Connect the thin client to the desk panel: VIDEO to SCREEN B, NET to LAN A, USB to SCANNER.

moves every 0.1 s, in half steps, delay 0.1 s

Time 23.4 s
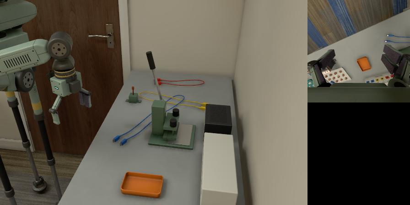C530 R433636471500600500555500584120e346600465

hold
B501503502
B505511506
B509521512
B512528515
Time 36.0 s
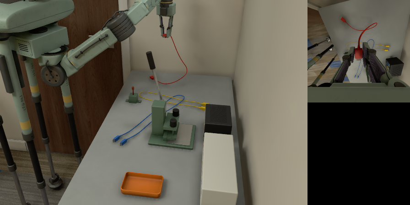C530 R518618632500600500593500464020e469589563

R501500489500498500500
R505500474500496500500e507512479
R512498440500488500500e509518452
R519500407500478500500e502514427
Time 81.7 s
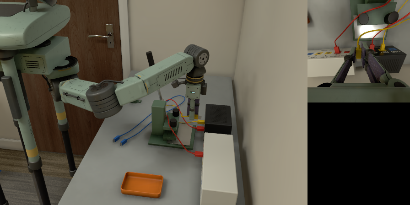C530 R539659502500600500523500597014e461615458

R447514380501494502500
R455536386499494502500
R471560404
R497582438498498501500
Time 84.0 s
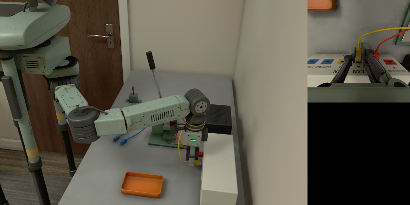C530 R537683466500600500517500599014e449630448

R510500499
R512500499499500498500
R514500498
R514500498
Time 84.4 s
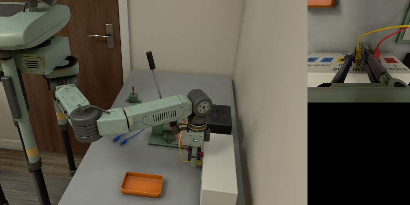C530 R539683466499600500517500599014e451630449

R514500498
R518500497
R522500496
R524500495
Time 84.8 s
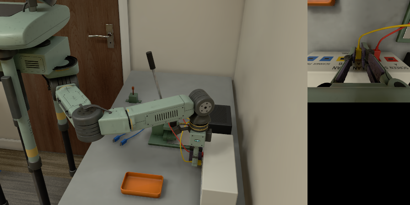C530 R540683466498600500517500599014e453630450

hold
R514500498
R510500497
R506500498
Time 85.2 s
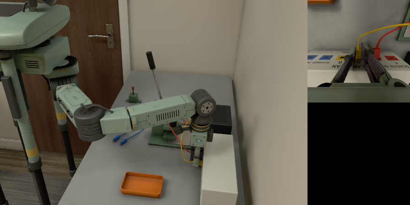C530 R541683466498600500517501599014e454630450

R502500499
R498500501
R496498501
hold
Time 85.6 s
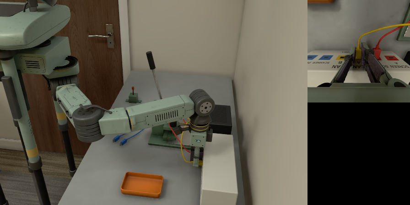C530 R541683466500600500517500599014e452630449

hold
R500500500
hold
hold
hold
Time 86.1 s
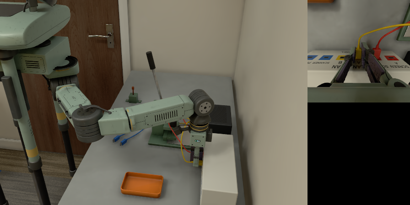C530 R541683466500600500517500599014e452630449

R498500501500500500510
hold
hold
hold
R500496500
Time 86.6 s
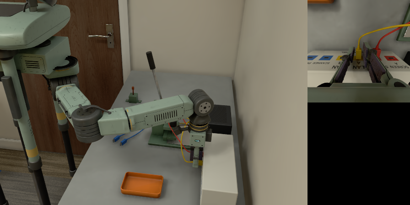C530 R540683466500600500517500599024e452630449

R496486501
R492468502500500500516
R488446508
R486436516
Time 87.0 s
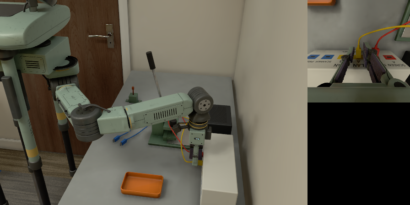C530 R540680466500600499517500599024e451628449

R482448526
R482472530
R486490525
R492498517
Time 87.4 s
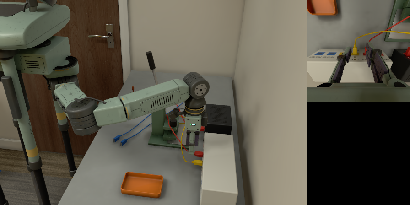C530 R536669471501600499517501599040e449623449

R498500507
hold
hold
B500499500
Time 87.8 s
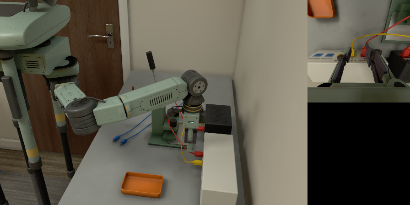C530 R535669473500600500517500599040e449623449

B500495500
B500490500
B500483500
B500477500
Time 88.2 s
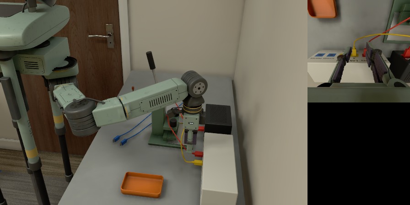C530 R535669470500600499517500599040e449623447

B500472501
B500468501
B500465500
B500461500
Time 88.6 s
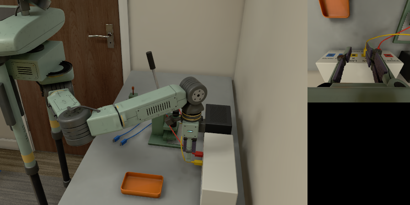C530 R533669458500600499517501599040e447623436

B500460500
B500459501
B500458501
B500459501
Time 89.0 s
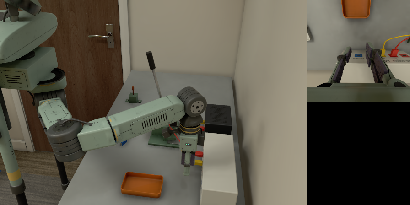C530 R530669441500600499517500599040e444623419

B499462500
B499464500
B500467500
B500472500
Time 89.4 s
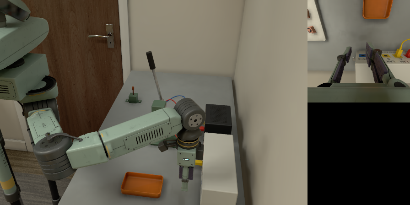C530 R526669425500600500516500599040e441623403

B500477500
B500483500
B500489500
hold
